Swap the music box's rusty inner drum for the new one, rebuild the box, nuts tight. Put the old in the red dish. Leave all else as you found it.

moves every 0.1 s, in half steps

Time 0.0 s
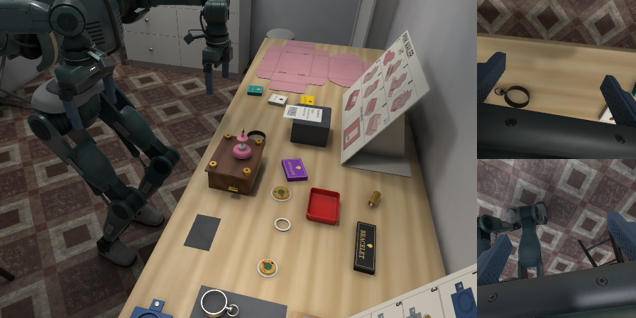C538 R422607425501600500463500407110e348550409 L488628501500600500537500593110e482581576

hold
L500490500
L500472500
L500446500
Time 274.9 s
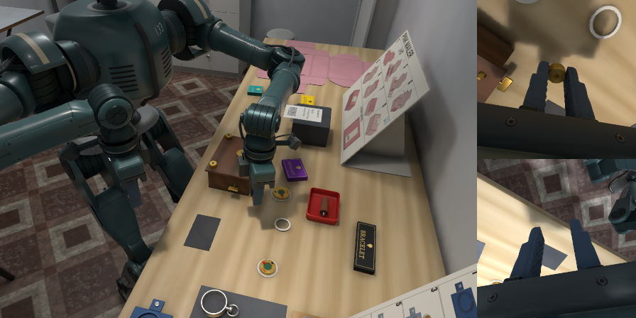C538 R450629379500600500449500586031e384582343 L514645397500600500521500402019e535596470

L493412517500456500500
L484434541500454500500
L475462560502452499500
L470486571503452501500
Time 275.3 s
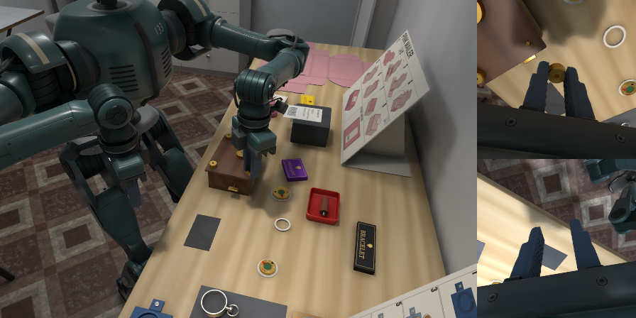C538 R450629379500600500449500586031e384582343 L510632406501600499552499414019e538591474

L475506559501458502500
L486520536501464502500
L494520514503476501500
hold
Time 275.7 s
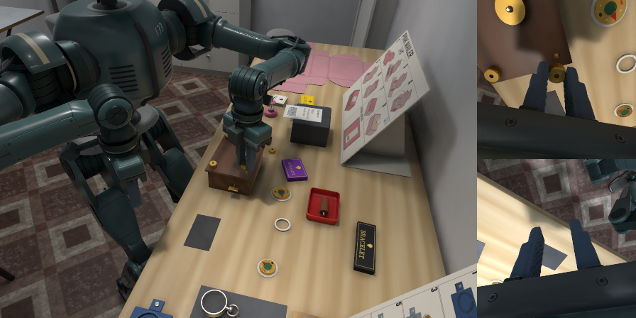C538 R450629379500600500449500586031e384582343 L507635412500600500569500428019e540593480

L498504501500498500500
L500500500
hold
L502502499
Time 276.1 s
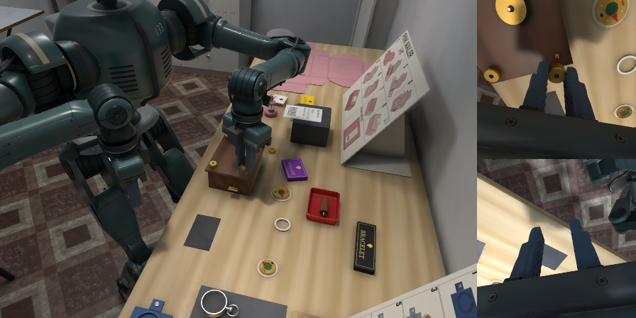C538 R450629379500600500449500586031e384582343 L507636412500600500570500428019e540593480

L503506501
L504510505
L504510505
L504508505
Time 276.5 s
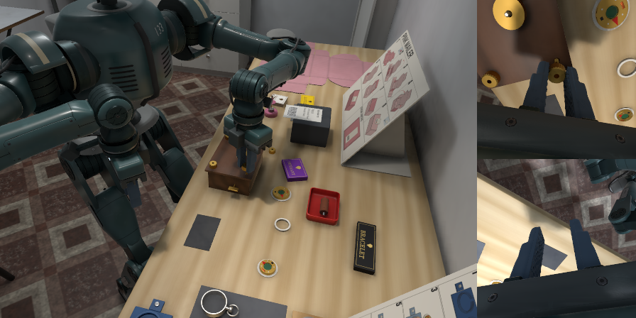C538 R450629379500600500449500586031e384582343 L508637413500600499569500428019e540594481

L504508505
L503510503
L501512502
L500512500
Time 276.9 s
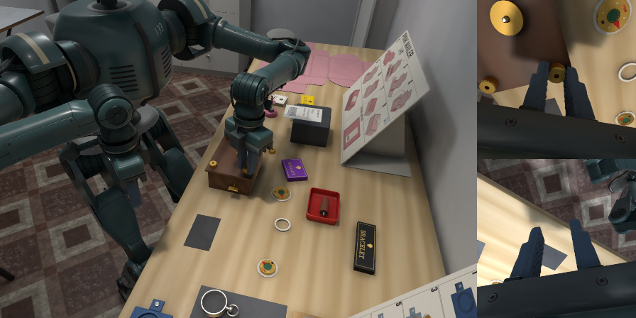C538 R450629379500600500449500586031e384582343 L508639414500600499569500428019e541595482

L500510500
L500510500
L500510500
L500508500
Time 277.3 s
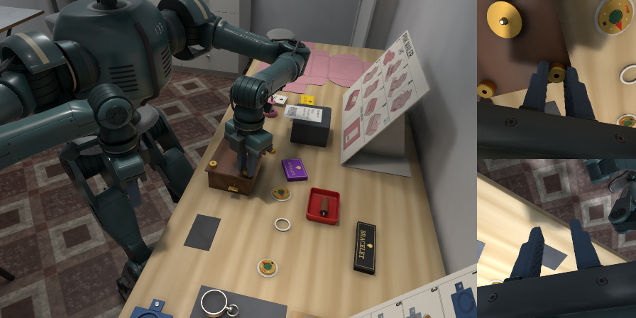C538 R450629379500600500449500586031e384582343 L508641414500600499569500428019e540596482

hold
hold
L500504500500548500500
L500500500500598500500
L500500500500622500500
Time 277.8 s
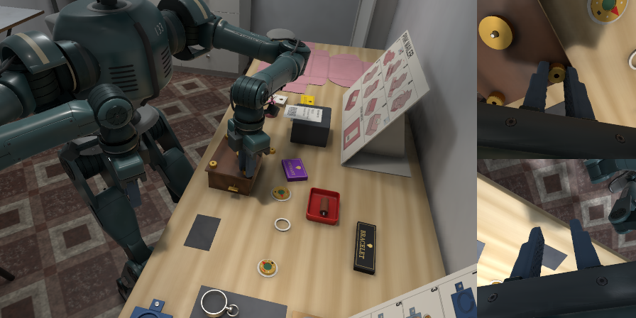C538 R450629379500600500449500586031e384582343 L508641414500600500543500410019e541596482

R500500500 L499500498499624498500
L499500498499622498500
L501500497500622500500
L501500497500624500500
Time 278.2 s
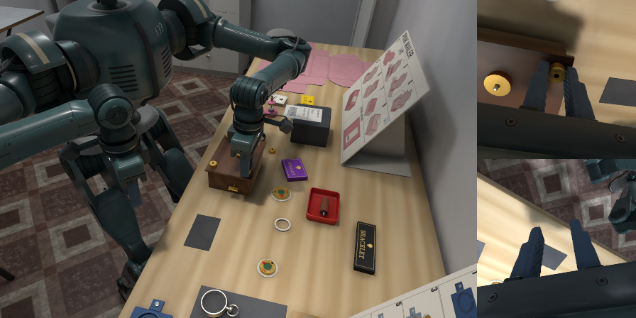C538 R450629379500600500449500586031e384582343 L508641414500600500457500410019e541594482

L501500497498624501500
L499500498497624499500
L499500498497622499500
L499500498498624501500e503484503
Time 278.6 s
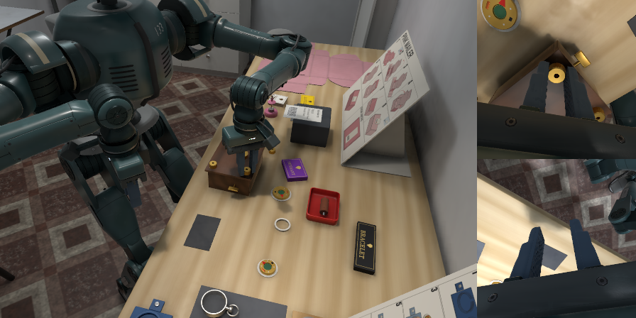C538 R450629379500600500449500586031e384582343 L508641414500600500406500465019e541592482

L499500498500624500500
L499500498500624500500
L499500498498622501500
L499500498498622501500
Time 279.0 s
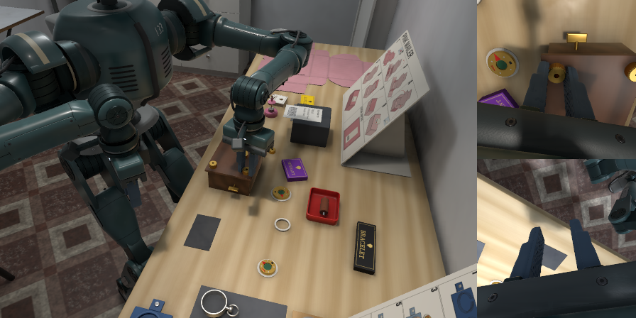C538 R450629379500600500449500586031e384582343 L509641414500600500420500560019e542590482

L499500498500624500500
L499498498500624500500
L499498498498624501500
L499498498498624501500
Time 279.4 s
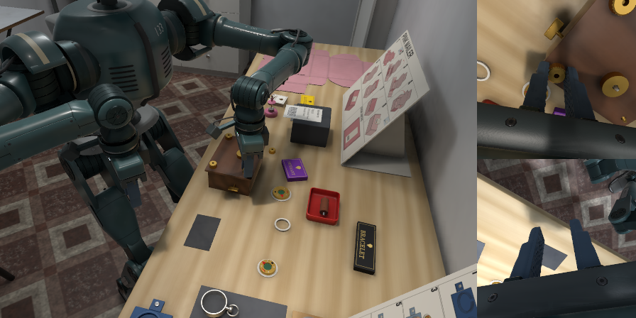C538 R450629379500600500449500586031e384582343 L509641414500600500495500600019e542589482

L499498498497624499500
L499498498497622499500
L499498498500622500500
L499498498500624500500
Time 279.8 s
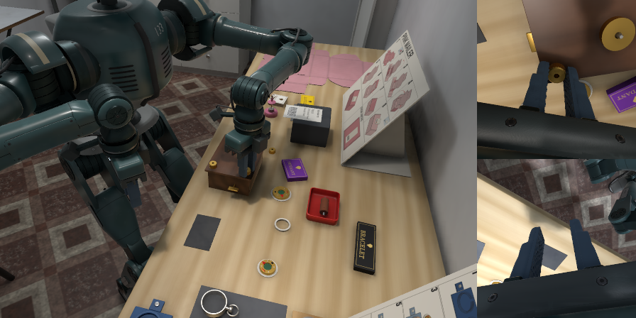C538 R450629379500600500449500586031e384582343 L509641414500600500574500567019e542588482

L499498498498624501500
L500498500497624499500
L500498500499614498500
L500498500500574500500
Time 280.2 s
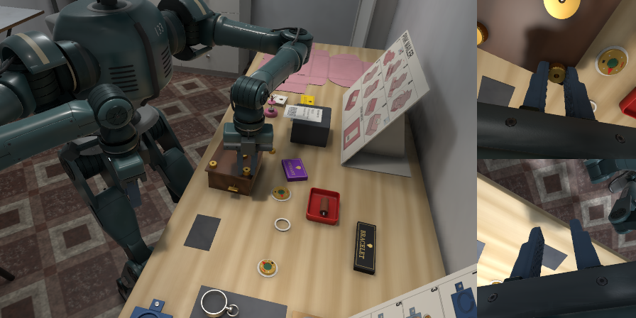C538 R450629379500600500449500586031e384582343 L508641414500600499599500487019e542588482

L500498500500530500500e499492498
hold
hold
L500500500
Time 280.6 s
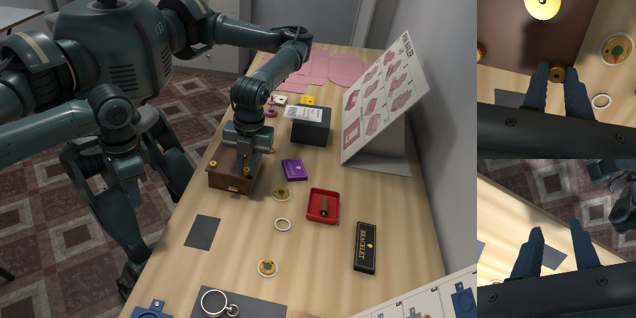C538 R450629379500600500449500586031e384582343 L508641414500600500597500474019e542587482

hold
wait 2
L500500500500450500510
L500500500500402500508
L500500500500378500500
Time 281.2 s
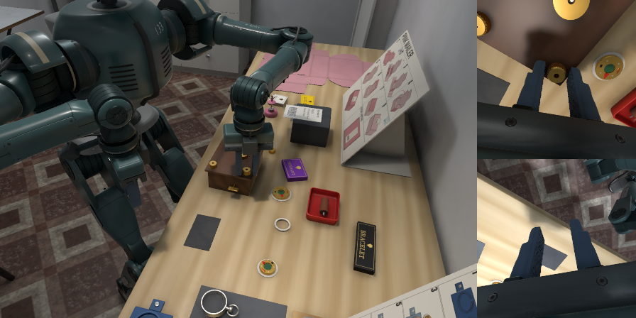C538 R450629379500600500449500586031e384582343 L508641414500600499598500518027e542587482

L500500500500376500500
L500500500501376502500
L500500500501378502500
L500500500500376500500
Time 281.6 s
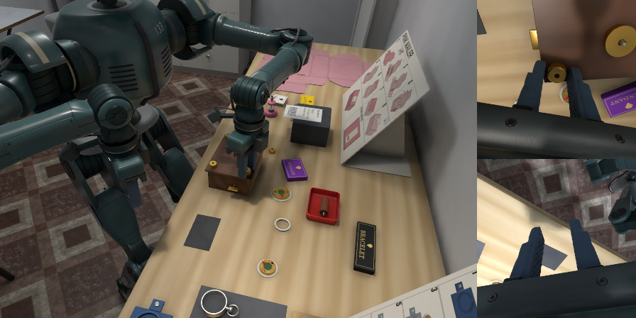C538 R450629379500600500449500586031e384582343 L509641414500600500548500588027e542588482

L500500500500376500500
L500500500500376500500
L500500500501376502500
L500500500500376500500
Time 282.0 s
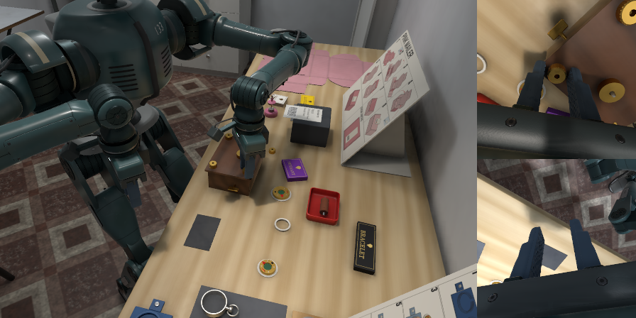C538 R450629379500600500449500586031e384582343 L508641414500600500462500593027e541590482

L500500500500376500500
L500500500500378500500
L500500500501378502500
L500500500500376500500
